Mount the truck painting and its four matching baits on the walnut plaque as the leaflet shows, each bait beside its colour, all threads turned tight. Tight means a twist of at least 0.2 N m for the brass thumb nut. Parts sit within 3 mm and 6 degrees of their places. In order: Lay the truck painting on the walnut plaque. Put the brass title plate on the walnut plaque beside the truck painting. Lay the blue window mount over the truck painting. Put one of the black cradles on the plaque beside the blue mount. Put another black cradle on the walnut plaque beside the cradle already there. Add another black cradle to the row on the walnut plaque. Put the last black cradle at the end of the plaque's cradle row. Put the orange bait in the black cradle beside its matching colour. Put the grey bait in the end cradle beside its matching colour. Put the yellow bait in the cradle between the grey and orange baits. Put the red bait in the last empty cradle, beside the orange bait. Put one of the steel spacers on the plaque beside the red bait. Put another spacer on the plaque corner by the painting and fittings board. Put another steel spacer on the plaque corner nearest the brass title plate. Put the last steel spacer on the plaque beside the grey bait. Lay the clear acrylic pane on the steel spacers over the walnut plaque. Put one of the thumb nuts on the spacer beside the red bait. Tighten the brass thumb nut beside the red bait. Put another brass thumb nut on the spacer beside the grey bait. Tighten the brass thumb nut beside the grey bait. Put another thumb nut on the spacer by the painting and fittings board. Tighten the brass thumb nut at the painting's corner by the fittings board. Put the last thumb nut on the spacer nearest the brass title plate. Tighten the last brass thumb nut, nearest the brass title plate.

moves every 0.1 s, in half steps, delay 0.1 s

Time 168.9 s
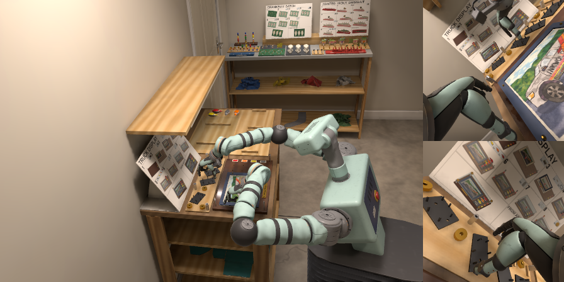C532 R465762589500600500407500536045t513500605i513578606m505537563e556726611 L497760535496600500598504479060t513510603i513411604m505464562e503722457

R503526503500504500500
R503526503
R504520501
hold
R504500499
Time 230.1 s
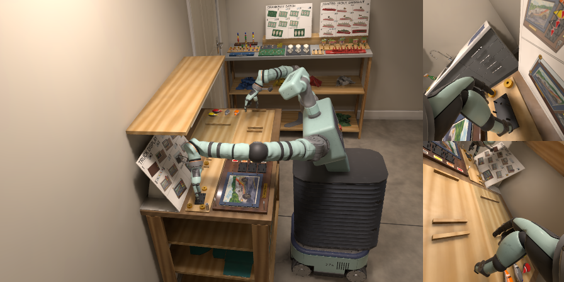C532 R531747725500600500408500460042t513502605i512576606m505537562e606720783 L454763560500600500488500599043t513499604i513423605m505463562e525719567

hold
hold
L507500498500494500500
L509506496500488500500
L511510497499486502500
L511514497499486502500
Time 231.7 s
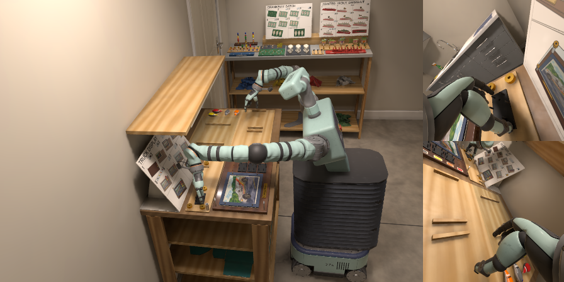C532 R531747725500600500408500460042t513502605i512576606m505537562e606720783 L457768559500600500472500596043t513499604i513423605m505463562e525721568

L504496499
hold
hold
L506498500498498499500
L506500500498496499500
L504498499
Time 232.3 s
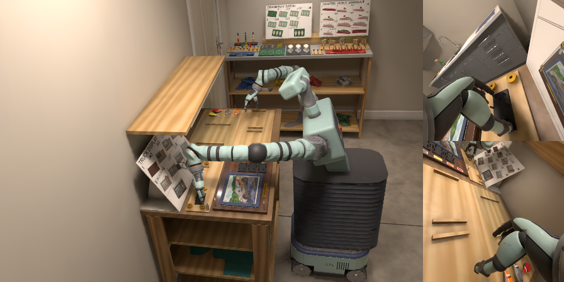C532 R531747725500600500408500460042t513502605i512576606m505537562e606720783 L457768559500600500470500595043t513499604i513423605m505463562e524721568

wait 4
L502496499
hold
hold
Lt500497500i500503500
Lt500495500i500506500
Lt500495500
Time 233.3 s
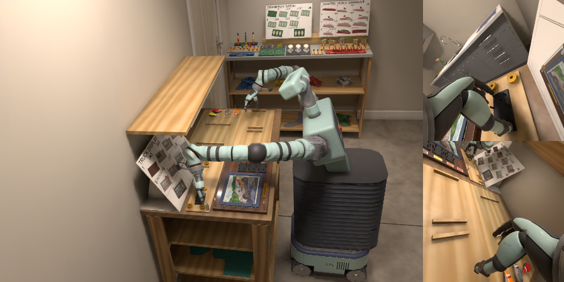C532 R531747725500600500408500460042t513502605i512576606m505537562e606720783 L457768558500600500469500595041t513498604i513424605m505463562e524721569

Lt500495500i500504500
Lt500496500i500504500m500500499
Li500504500m500500497
Lt500497500i500505500
Lt500496500m500500497
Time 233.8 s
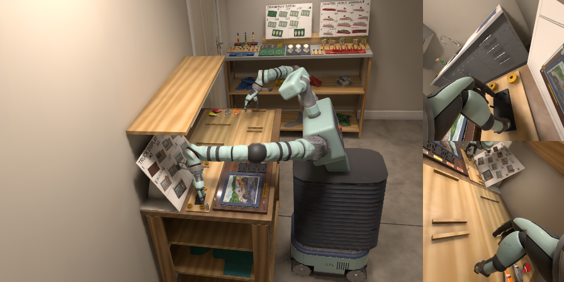C532 R531747725500600500408500460042t513502605i512576606m505537562e606720783 L457768558500600500469500595035t513493604i513429605m505463561e524721569

Li500505500m500500498
Lm500500498
hold
L504494501
L506484502499504502500
L509472507499510502500
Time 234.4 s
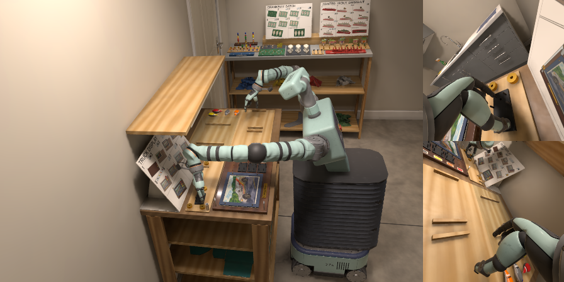C532 R531747725500600500408500460042t513502605i512576606m505537562e606720783 L457767559500600499470500595035t512493604i512430605m506463558e525720568

L515466515500524500500
L521466522500540500500
L527474530500552500500
L529482535501560498500
L529488537501562498500
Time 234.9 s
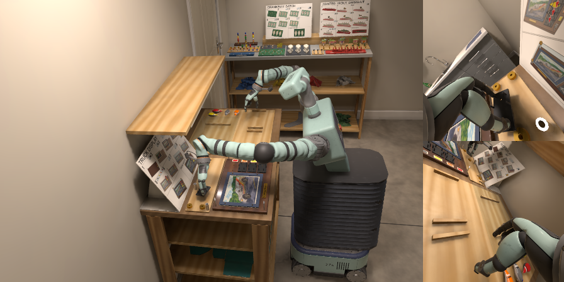C532 R531747725500600500408500460042t513502605i512576606m505537562e606720783 L463760566499600499510501599035t512493604i512430605m506463558e533715556

L528492539502564499500
L528494539502564499500
L529494537501564498500
L529494537501564498500
L529494537502564501500
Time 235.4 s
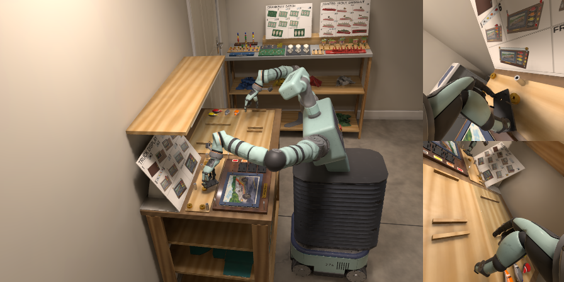C532 R531747725500600500408500460042t513502605i512576606m505537562e606720783 L470759576499600499566501575035t512493604i512430605m506463558e543717544

L529494537502564501500
L529494535501564498500
L529494537501564498500
L529494537502564499500
L529494537502566499500
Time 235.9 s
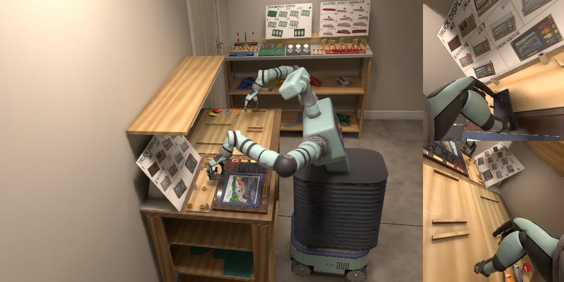C532 R531747725500600500408500460042t513502605i512576606m505537562e606720783 L478758587499600499598501522035t512493604i512430605m506463558e552719537

L529494537502566499500
L527494537502564499500
L527494537502564499500
L527494537501564498500
L528494539501564498500
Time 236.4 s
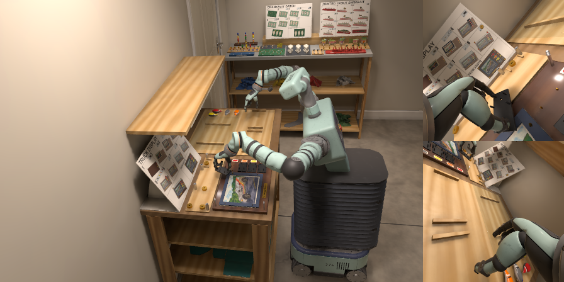C532 R531747725500600500408500460042t513502605i512576606m505537562e606720783 L485757597499600499592500461035t512493604i512430605m506463558e557719533

L528494539502564499500
L527494537502564499500
L525496536502562499500
L526498534502558499500e477498514
L522502531502552499500e477498514
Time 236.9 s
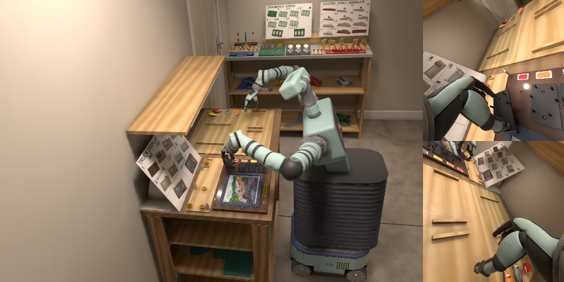C532 R531747725500600500408500460042t513502605i512576606m505537562e606720783 L493757608499600500554500416035t512493604i512430605m506463558e555719535

L519506528501546498500
L517514521500538500500
L514518516500530500500
L511520512501518498500
L507520504501508498500
